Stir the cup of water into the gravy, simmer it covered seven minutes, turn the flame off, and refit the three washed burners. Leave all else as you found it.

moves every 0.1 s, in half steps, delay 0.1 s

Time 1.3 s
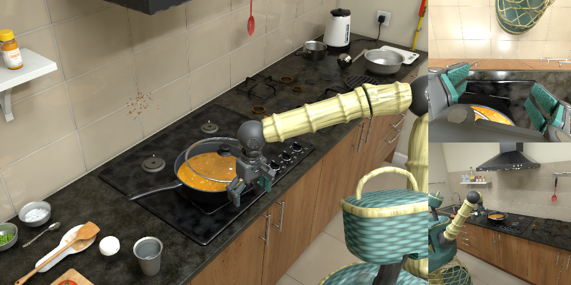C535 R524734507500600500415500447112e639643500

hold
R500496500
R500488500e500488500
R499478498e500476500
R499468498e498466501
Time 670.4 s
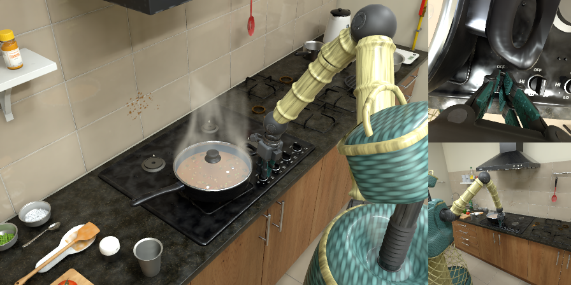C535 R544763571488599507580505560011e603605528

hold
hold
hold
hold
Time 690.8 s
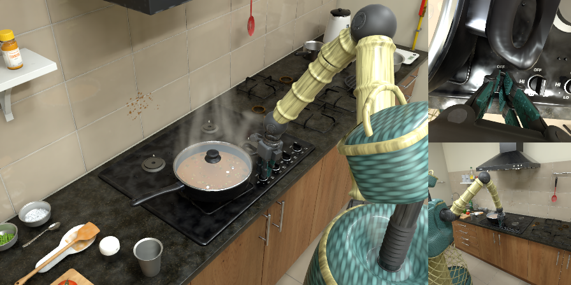C535 R544763571488599507580505560011e603605528

hold
hold
hold
hold
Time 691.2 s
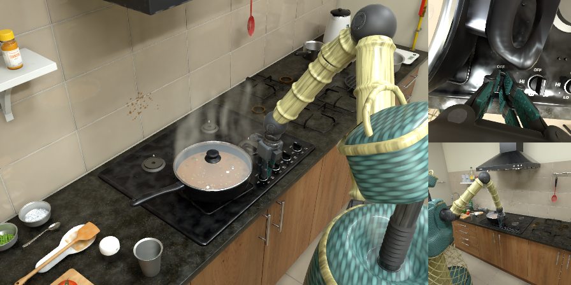C535 R544763571488599507580505560011e603605528

hold
hold
hold
hold
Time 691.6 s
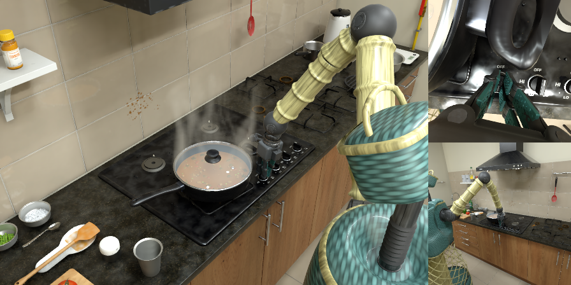C535 R544763571488599507580505560011e603605528

hold
hold
hold
hold
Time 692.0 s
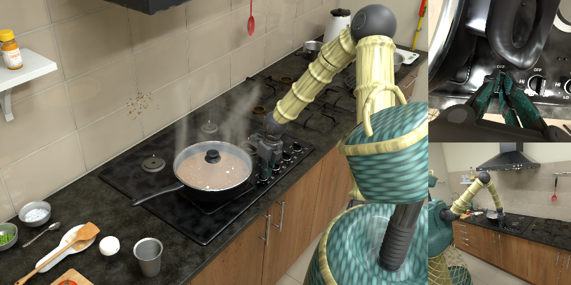C535 R544763571488599507580505560011e603605528

hold
hold
hold
hold
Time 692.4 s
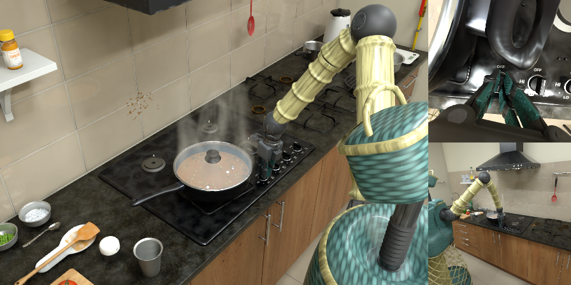C535 R544763571488599507580505560011e603605528

hold
hold
hold
hold
